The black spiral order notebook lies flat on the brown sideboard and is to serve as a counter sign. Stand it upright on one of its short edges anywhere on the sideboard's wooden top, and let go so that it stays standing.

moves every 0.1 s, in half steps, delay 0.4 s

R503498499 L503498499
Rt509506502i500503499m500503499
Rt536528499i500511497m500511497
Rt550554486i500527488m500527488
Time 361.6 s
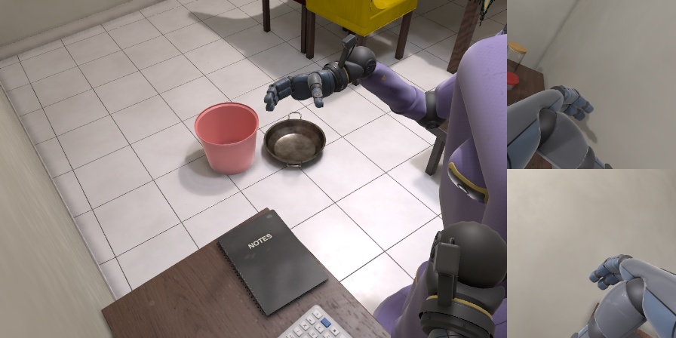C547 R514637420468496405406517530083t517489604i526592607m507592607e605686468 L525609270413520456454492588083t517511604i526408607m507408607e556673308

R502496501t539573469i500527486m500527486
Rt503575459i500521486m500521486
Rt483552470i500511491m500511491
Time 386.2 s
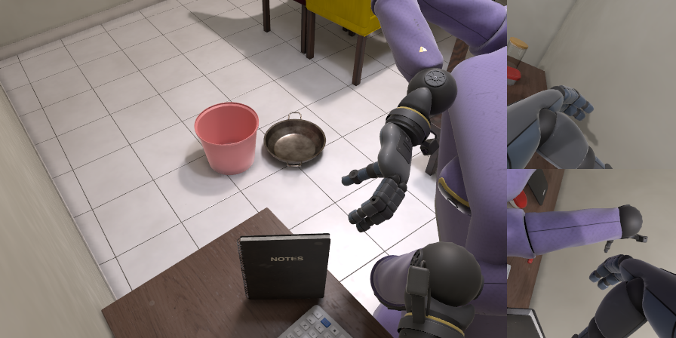C547 R533631353422560482503474403083t517489604i526592607m507592607e562589456 L522620270413523456453494588083t517511604i526408607m507408607e555676343

hold
hold
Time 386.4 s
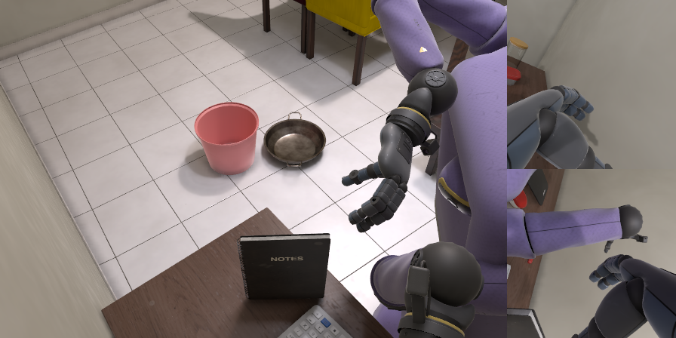C547 R533631353422560482503474403083t517489604i526592607m507592607e562589456 L522620270413523456453494588083t517511604i526408607m507408607e555676343

hold
hold
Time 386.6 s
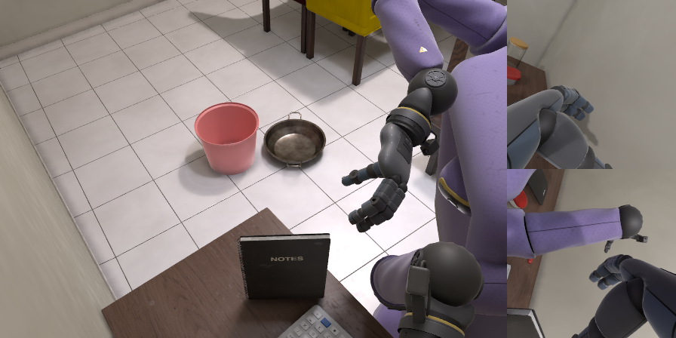C547 R533631353422560482503474403083t517489604i526592607m507592607e562589456 L522620270413523456453494588083t517511604i526408607m507408607e555676343

done
